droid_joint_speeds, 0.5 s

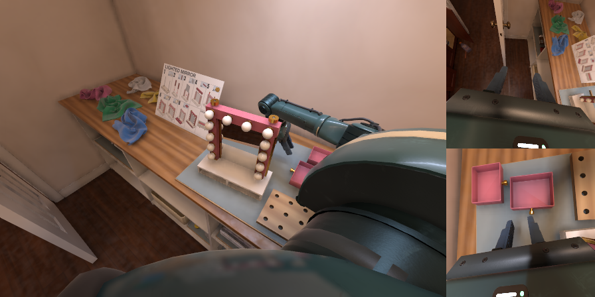R joints 36 60 -39 73 50 -113 -30, 358 -558 113, -47 -29 -83, -50 87 -1, 30. L joints 96 61 -56 124 73 -102 59, 460 272 486, 70 6 -71, 9 -100 0, 54. Torso joints 434. Base. Head -35 44. Camera 97 -47 605, 59 -41 -70, -57 -82 0

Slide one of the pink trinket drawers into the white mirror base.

[0.00, -0.20, -0.06, -0.30, -0.02, -0.01, 0.21, 0.73, 0.00, 0.00, 0.00, 0.00, 0.00, 0.00, 0.00, 0.51, -0.002, 0.000, 0.000, 0.000, 0.00, 0.00]
